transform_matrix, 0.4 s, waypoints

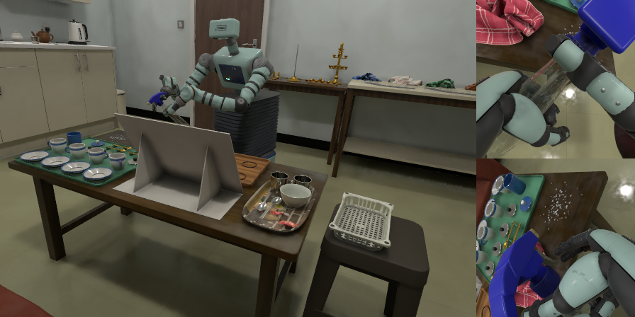R 709 -81 172, 53 83 -18, 53 -49 -70, 75, tips 13 -4 104, 17 84 105, 3 84 105. L 673 -102 113, 7 -90 -43, -71 -34 61, 0, tips 6 -26 104, 17 -26 71, 5 -27 65. Base. Camera 1710 1252 497, -74 -57 -36, -62 78 6
right matrix: 0.666 0.525 0.530 0.709 -0.272 -0.490 0.828 -0.081 0.695 -0.696 -0.184 0.172; gripper: 0.075; thumb: 0.013 -0.004 0.104; index: 0.017 0.084 0.105; middle: 0.003 0.084 0.105
left matrix: 0.700 -0.711 0.068 0.673 -0.263 -0.345 -0.901 -0.102 0.665 0.612 -0.428 0.113; gripper: 0.000; thumb: 0.006 -0.026 0.104; index: 0.017 -0.026 0.071; middle: 0.005 -0.027 0.065
base: 0.000 0.000 0.000

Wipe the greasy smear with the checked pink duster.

right matrix: 0.674 0.563 0.479 0.677 -0.165 -0.516 0.840 -0.135 0.720 -0.645 -0.255 0.181; gripper: 0.076; index: 0.017 0.083 0.105
left matrix: 0.701 -0.710 0.068 0.673 -0.264 -0.347 -0.900 -0.102 0.663 0.613 -0.430 0.114; thumb: 0.007 -0.029 0.104; index: 0.016 -0.025 0.071; middle: 0.006 -0.027 0.060
